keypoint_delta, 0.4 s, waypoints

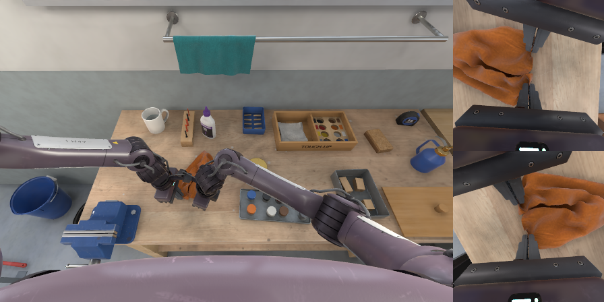R -87 724 270, -20 98 8, 31 -1 95, 2. L -174 723 283, 21 98 -1, -15 2 -99, 2. Base. Head 0 56. Camera 739, 0 83 56, 100 0 0

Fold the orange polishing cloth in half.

R497497499513502506509501498 L501497498493502509492501500 B500500500
